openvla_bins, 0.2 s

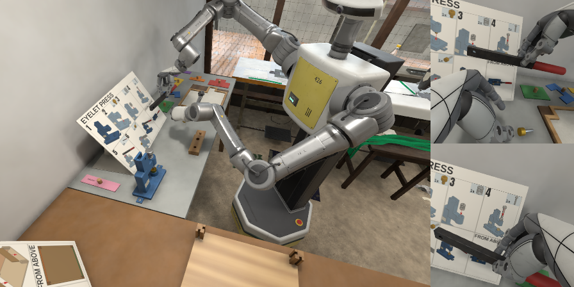R -256 -253 1010, -17 90 40, -96 -25 16, 6, tips 17 40 134, 25 63 135, 6 62 135, -11 46 61. L -164 -149 1007, 1 0 100, 100 5 -1, 18, tips 15 -27 134, 17 -75 136, 7 -47 80, -11 -44 72. Base. Camera 712, 7 -72 -69

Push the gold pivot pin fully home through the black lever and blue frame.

128 128 128 128 128 128 0 128 128 128 128 128 128 128 128 128 128 128 128 128 128 161 117 123 131 44 128 128 128 128 128 128 128 128 128 128 128 128 128 128 128
